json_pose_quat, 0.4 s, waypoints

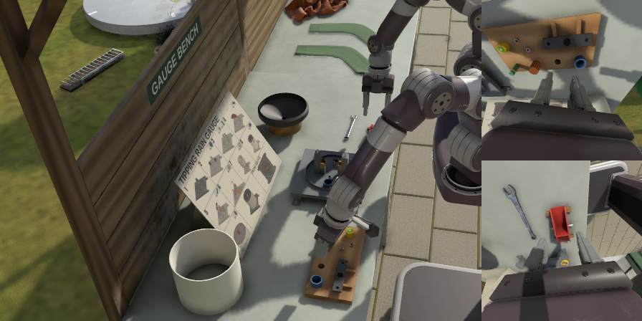R 337 -187 89, -1 27 -96, -100 0 0, 56. L 386 433 112, 26 -8 -96, 29 96 0, 35. Base. Camera 173 1443 1274, 29 -71 -64, -95 -29 -11
{"right": {"position": [0.337, -0.187, 0.089], "rotation": [0.095, -0.702, 0.699, 0.098], "gripper": 0.056}, "left": {"position": [0.386, 0.433, 0.112], "rotation": [0.133, 0.145, 0.980, -0.019], "gripper": 0.035}, "base": [0.000, 0.000, 0.000]}

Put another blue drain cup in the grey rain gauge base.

{"right": {"position": [0.337, -0.186, 0.089]}, "left": {"position": [0.385, 0.480, 0.086], "rotation": [0.132, 0.103, 0.986, -0.010]}}
